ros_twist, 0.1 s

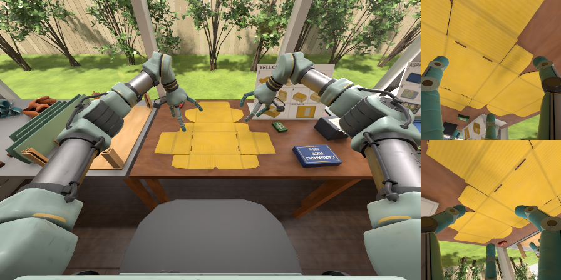R 662 -185 886, 15 38 -91, -19 92 35, 91, tips 0 -54 147, 45 26 147, -46 27 147. L 651 117 866, 2 -24 -97, 50 84 -20, 142, tips 0 82 147, 71 -41 147, -71 -41 147. Base. Head 0 46. Camera 108 -1 1276, 69 0 -72, 0 -100 0

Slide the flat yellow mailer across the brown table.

right_twist: {linear: {x: 0.039, y: -0.044, z: -0.041}, angular: {x: 0.03, y: -0.02, z: 0.03}}
right_gripper: {position: 0.076}
right_thumb: {thumb_x: 0.000, thumb_y: 0.017, thumb_z: 0.000}
right_index: {index_x: 0.000, index_y: 0.000, index_z: 0.000}
right_middle: {middle_x: 0.000, middle_y: 0.000, middle_z: 0.000}
left_twist: {linear: {x: 0.000, y: 0.000, z: 0.000}, angular: {x: 0.00, y: 0.00, z: 0.00}}
left_gripper: {position: 0.142}
left_thumb: {thumb_x: 0.000, thumb_y: 0.000, thumb_z: 0.000}
left_index: {index_x: 0.000, index_y: 0.000, index_z: 0.000}
left_middle: {middle_x: 0.000, middle_y: 0.000, middle_z: 0.000}
cmd_vel: {linear: {x: 0.000, y: 0.000}, angular: {z: 0.00}}
head: {pan: 0.00, tilt: 0.00}
